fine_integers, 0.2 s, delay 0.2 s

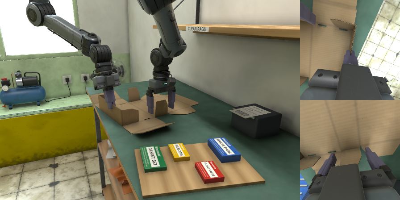R 363 -125 39, 0 0 -100, 100 -1 0, 94. L 184 -36 60, 1 -33 -95, -100 1 -1, 3. Base. Camera -169 -836 378, 53 79 -32, 83 -56 -1
36345,-12501,3897,-22321,-22067,1,9400,18351,-3594,6047,20358,-20526,3509,262,0,0,0

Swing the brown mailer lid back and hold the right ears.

36149,-12396,3893,-22313,-22060,8,9400,18175,-3492,5600,20381,-20453,3355,208,2,0,0
